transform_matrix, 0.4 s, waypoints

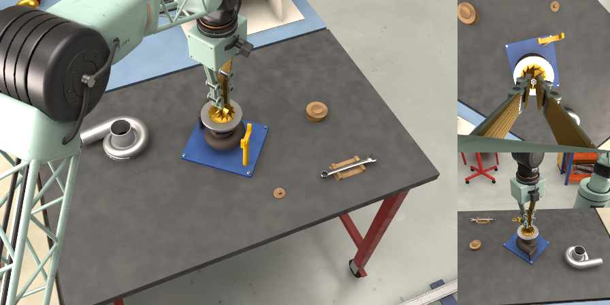R 601 -630 194, 0 0 -100, -51 86 0, 11. Base. Camera -173 -367 1123, 54 -19 -82, -36 -93 -2
matrix: -0.861 -0.509 -0.004 0.601 -0.509 0.861 0.000 -0.630 0.003 0.002 -1.000 0.194; gripper: 0.011
base: 0.000 0.000 0.000

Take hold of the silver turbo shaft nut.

matrix: -0.991 0.131 -0.003 0.601 0.131 0.991 0.002 -0.630 0.003 0.002 -1.000 0.194; gripper: 0.000
